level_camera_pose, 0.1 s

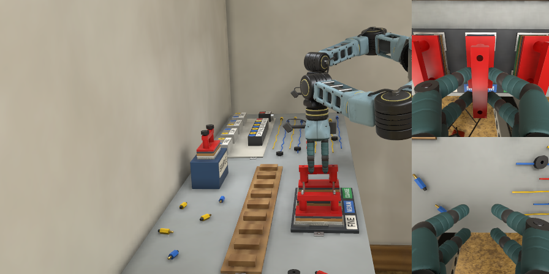R 364 465 1976, 0 100 0, 17 0 98, 27, tips 19 -22 131, 19 22 131, -19 22 131, -19 -21 132. L 276 471 1504, 0 100 -1, 19 1 98, 14, tips 19 14 130, 19 -16 130, -19 -15 131, -19 15 130. Base. Camera 596, -2 24 97, 100 6 0
R591616744500600500517500598027t500500500i500500500m500500500r500500500 L569618626500600499519501598014t500500500i500500500m500500500r500500500 B500500500

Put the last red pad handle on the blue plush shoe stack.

Rt500501500 L569619626500600499519501598000t500485494i500525487m500525487r500477488
